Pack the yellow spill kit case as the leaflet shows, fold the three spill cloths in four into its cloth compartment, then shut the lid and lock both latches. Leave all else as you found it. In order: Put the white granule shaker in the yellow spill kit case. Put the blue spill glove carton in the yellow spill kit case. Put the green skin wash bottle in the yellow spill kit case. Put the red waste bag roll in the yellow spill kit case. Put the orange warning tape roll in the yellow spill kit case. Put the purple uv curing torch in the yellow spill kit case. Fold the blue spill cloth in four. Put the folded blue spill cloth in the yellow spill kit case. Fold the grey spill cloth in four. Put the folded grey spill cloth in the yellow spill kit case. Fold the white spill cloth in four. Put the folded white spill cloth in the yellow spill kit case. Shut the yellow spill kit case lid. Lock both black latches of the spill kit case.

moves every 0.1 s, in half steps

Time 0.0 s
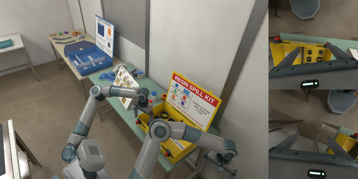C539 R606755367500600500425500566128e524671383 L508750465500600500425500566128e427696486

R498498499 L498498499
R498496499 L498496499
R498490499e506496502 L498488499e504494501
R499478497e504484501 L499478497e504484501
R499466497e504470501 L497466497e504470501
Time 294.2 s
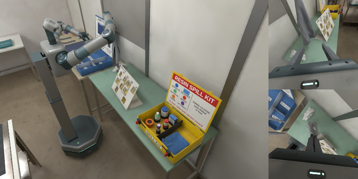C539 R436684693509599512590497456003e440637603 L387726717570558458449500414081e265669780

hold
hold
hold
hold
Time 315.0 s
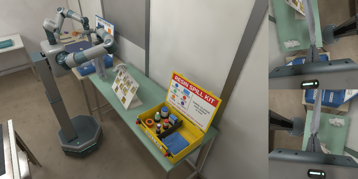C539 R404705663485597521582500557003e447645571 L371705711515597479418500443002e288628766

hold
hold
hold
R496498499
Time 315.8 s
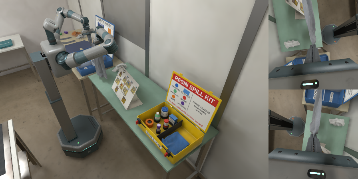C539 R404705663485597521582500557003e447645571 L371705711515597479418500443002e288628767

hold
hold
hold
hold
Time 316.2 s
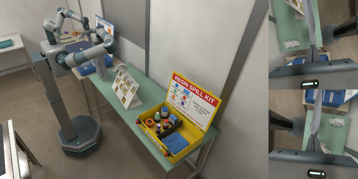C539 R404705663485597521582500557003e447645571 L371705711515597479418500443002e288628767

hold
hold
hold
hold
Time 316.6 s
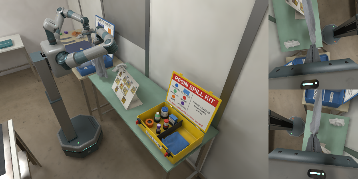C539 R404705663485597521582500557003e447645571 L371705711515597479418500443002e288628767

hold
hold
hold
hold
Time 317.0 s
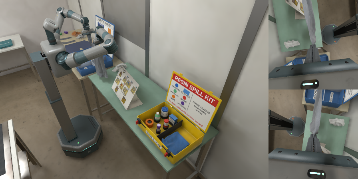C539 R404705663485597521582500557003e447645571 L371705711515597479418500443002e288628767

hold
hold
hold
hold
hold
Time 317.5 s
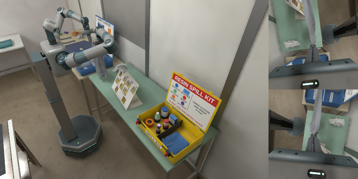C539 R404705663485597521582500557003e447645571 L371705711515597479418500443002e288628767

hold
hold
hold
hold
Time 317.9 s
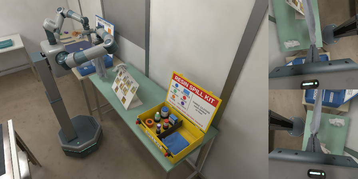C539 R404705663485597521582500557003e447645571 L371705711515597479418500443002e288628767

hold
R497500497 L495500496
R493502495501500498500 L493502495501500503500
R488506492499500497500 L487506494503500503500
R483510488495500496500 L482510490505500504500
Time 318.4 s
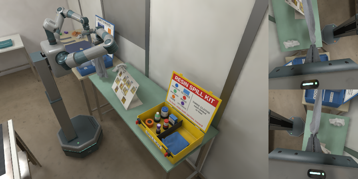C539 R403705663486597521582500557003e446645571 L370705710514597479418500443002e288628766

R478516484493500495500 L476516485507500505500
R472520482492500493500e495484521 L470520483509500505500
R469524479490500492500 L466524482510500508500
R467526478490500492500 L462524481512500508500
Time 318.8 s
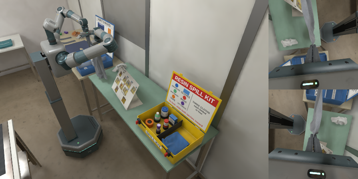C539 R399708660489598517582500557003e446643573 L366708708511598484418500443002e289626765

R466526476488500492500 L462526481512500508500
R466526476490500492500 L464526481512500508500
R466526476488502492500 L465526479510500508500e523480483
R467526478489502494500 L464526481510500508500
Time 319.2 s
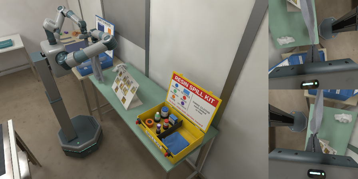C539 R394713657493599511582499557003e445640579 L360713705506599490418500443002e292623763

R471528479489500494500 L468528483511500506500
R476530483491500495500 L473532486509500505500
R487534489 L484532492505500504500
R495534496 L495532496
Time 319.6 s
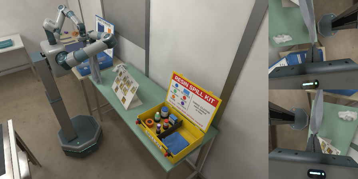C539 R390718654497600505583500556003e444640584 L356718703503600495418500443002e296621760

R503532503 L502532501
R508530507e505518510 L507532505
R516532510 L516532510
R523532514 L522532516
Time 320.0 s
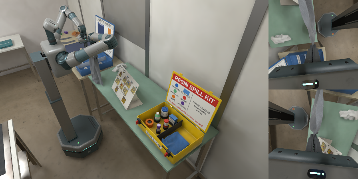C539 R391724655497600505583500556003e445643586 L357724704502600495418499443002e299623762

R530530519 L530532519e528520505
R535530523501500498500 L535530523
R535528523 L535528523
R535528523 L535528523
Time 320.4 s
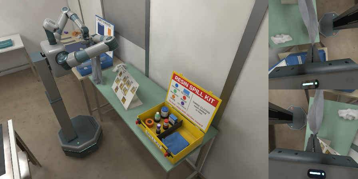C539 R397729659497600505583500556003e447647587 L363729708502600495418499443002e303627763

R535530523 L535530523
R536532523 L536532525
R538536526 L538536526
R541540527 L541540527
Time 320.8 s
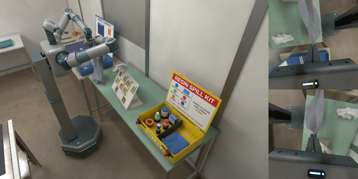C539 R403735663497600505583500556003e448652588 L369734712502600495418499443002e308631764

R543542530 L541544527e538530500
R543544528 L543544528e535530502
R543544528e506532513 L541544527
R541546527e505532517 L541544529
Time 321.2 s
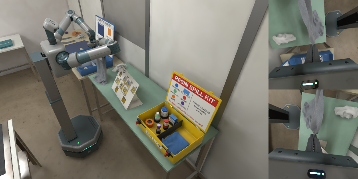C539 R410742668497600505583500556003e449658590 L376742717502600495418499443002e313636764

R541544529e504530518 L541546529e533554509
R541546529e504534518 L541546529e528566516
R543544530e502534518 L541546527e529568514
R543544528 L543544530
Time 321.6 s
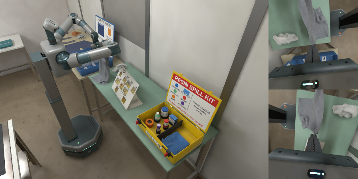C539 R417750673497600505583500556003e450662593 L383750722502600495418499443002e318645767

R541546527 L543544528
R541544527 L543544528
R541544527 L541544527
R541542527 L540544526
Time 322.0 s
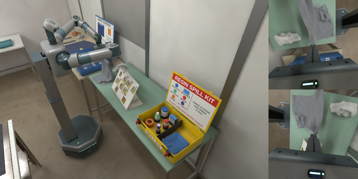C539 R425757678497600505583500556003e450668596 L390758726502600495418499443002e322652767

R535538523 L534538524
R530530519 L528532518
R521520514 L519520513
R512512508 L513512506
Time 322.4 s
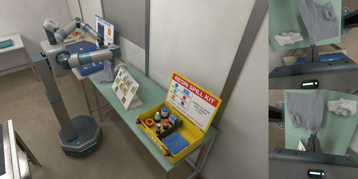C539 R430763681497600505583500556003e450672598 L396764730502600495418499443002e326657767

R505506504 L505504504
hold
hold
hold
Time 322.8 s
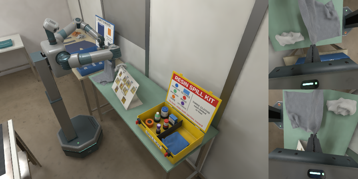C539 R431764682497600505583499556003e450673598 L397764731503600495418500443002e326658767

hold
R495492496 L495494496
R492486493 L492488493
R483474488 L485474488
R476464483 L476460483
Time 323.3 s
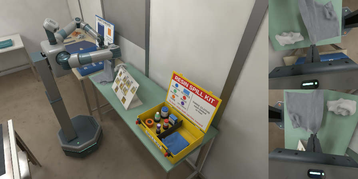C539 R430762681497600505583499556003e450672598 L395762730503600495418500443002e325657767

R466450476 L466444476e482460498
R460438469 L459434471
R453430465e496450482 L454426467502500501500
R451426464e496452482 L452424467
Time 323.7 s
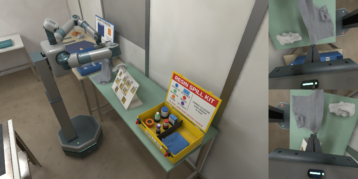C539 R423752677498600505583499556003e450666594 L389752726503600496418500443002e321649767

R451426464e493450483 L450422466
R451426464497500501500 L450420466
R451426464 L450420466
R449426463 L450420466
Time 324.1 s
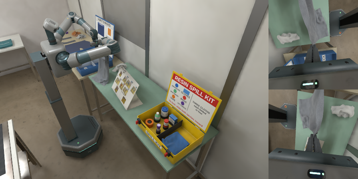C539 R416740671498600505583499556003e449658591 L381739720503600496418501443002e314641766

R449426463 L450422466
R447428463 L449422463e463454491
R447432463 L447426463499500502500e463456489
R446438460497500503500 L445430462497500503500e463458489
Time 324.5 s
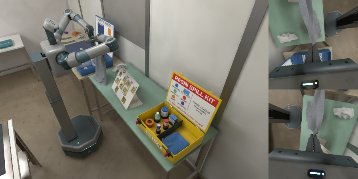C539 R407729665498600505583499556003e448650588 L373726715503600496418500443002e307633765

R444446460495500507500 L444436461495500507500
R442450459492500510500 L442442461494500511500
R440456460492500512500 L440446458494500513500
R440460460492500512500e492476493 L440448458492500512500
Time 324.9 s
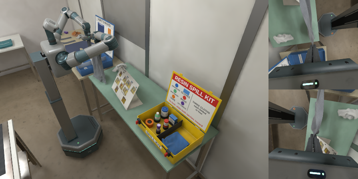C539 R398721659493600501583505556003e446645585 L364717708498600493418495443002e302627764

R438464458492500512500e492478493 L438450458492500512500
R435470454492500512500e494482494 L435456454492500512500
R435478454491500514500e497492497 L435468454491500514500
R437488457488498517500e502502501 L437480457488500517500
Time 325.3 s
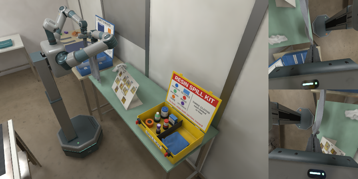C539 R388716652486599497582513556003e445641584 L354710701492599489418487444002e297624763

R442500461487500519500 L442494459487500519500
R445510462486500521500 L445504462486500521500
R447518465486500521500 L447514463486500521500e514516507
R449524463486500521500 L447520465486500521500e514518509
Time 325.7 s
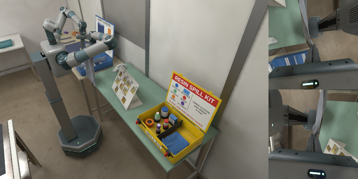C539 R379718646475596489580527554003e446643585 L345711695481596481421473445002e297625763

R450532466487500519500 L452528467487500519500e518524510
R457540470488500517500 L457536470488500517500e521530512
R467550478 L467546478e523532512
R478556484495500507500 L477556486e526532511
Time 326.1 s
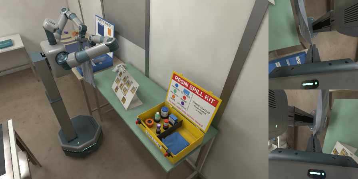C539 R373725641467593483577537552003e447650587 L339718691472593475423463447002e300629765

R489562490 L488560492e526532511
R494564494 L494564494e528532510
R497564497 L496564494500500500500e531534509
R497564497 L497564497e531534509
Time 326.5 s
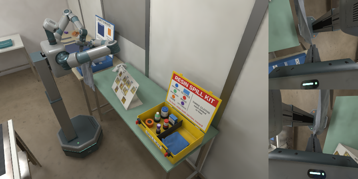C539 R372736640466592483576538552003e449656589 L338728690472593475424463448002e304634766

R497564497 L496564499e529536508
R497562497 L498562499e526536509
R496554499 L496556499e525532507
R496544499 L497544497
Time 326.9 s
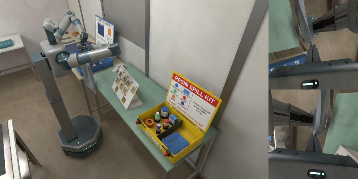C539 R372746640466592483576538552003e450663591 L337739690472593475424462448002e309639768

R496532499 L497532497
R499522497 L497520497
hold
R499504497
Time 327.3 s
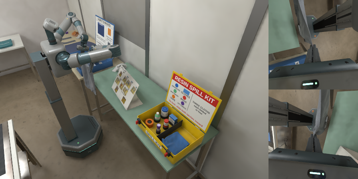C539 R372750640466592483576538552003e451666592 L337742690472593475423463448002e311642768

L499500497
hold
hold
hold
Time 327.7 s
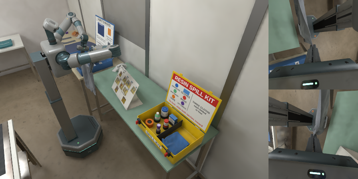C539 R371750640466593483576538552003e451667592 L337742690472593475423463447002e311642768

hold
hold
R502500501503500499500 L502500501501500498500
R507502505503500497500 L507502505501500496500
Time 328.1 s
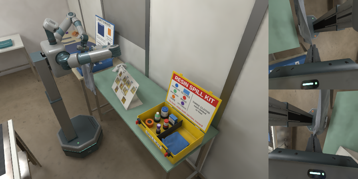C539 R372750640466593483577537552003e451667592 L338742690472593475423463447002e311642768

R518506510505500493500 L519506513504500495500
R526510517506500489500 L530510519505500491500
R536514525509500486500 L540514526508500488500
R541516529512500485500 L546518531510500484500
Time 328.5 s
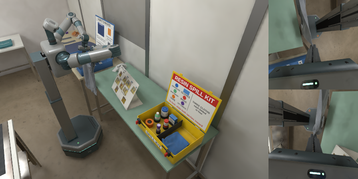C539 R376752644472595487578531554003e451666592 L343744694477595478422469446002e311642768

R545518530512500483500e498492499 L551518535512500483500e508498496
R546518531512500483500 L551518535512500483500e505494498
R548518532512500483500 L553518535512500483500e508496496
R550518532512500485500 L553518535510500484500e507502498
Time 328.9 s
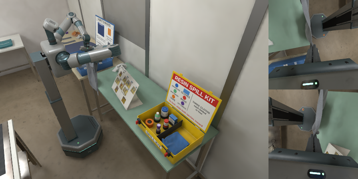C539 R384755649480598493581520556003e450665592 L351748700486598484419479445002e312642767

R552518533509500486500 L555520536509500486500
R551518535508500488500 L555520538508500488500
R553518535506500489500 L556520539508500490500
R553516535506500489500 L555518538506500489500
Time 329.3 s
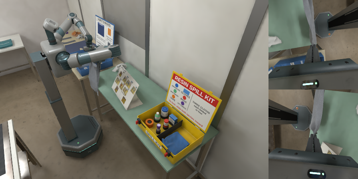C539 R393758655487599497582512556003e451666592 L361751706492599488418487444002e314643767

R553516535505500491500 L555518536506500489500e515512499
R551516535508500490500 L555518536506500489500
R551516535508500490500 L555518536508500490500
R553516535508500490500e501508503 L555518536508500490500
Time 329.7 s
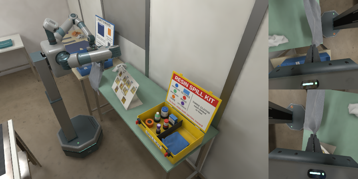C539 R402761661492600501582506557003e451668592 L370754713497600492418493444002e316645767

R553516535507500492500e500506506 L557518537508500490500e513530505
R553516535505500491500 L556516539506500489500e509544510
R553514535505500491500 L555516538505500491500e509542510
R551512537 L553514537e513536506
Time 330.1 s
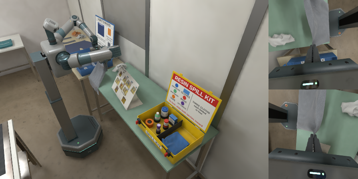C539 R411764667496600504582501557003e451668594 L379757719502600495417498444002e318651768

R550512534 L551514535e519526500
R550512534 L550512532
R550512532 L550512532
R550510532 L550510532
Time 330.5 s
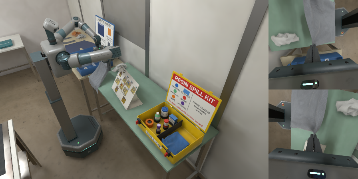C539 R419766673497600504582500557003e451670595 L388760725502600495417499444002e321654768

R550510532 L550510534
R550508534 L550510534
R550510534 L548510533
R550510534 L550510534
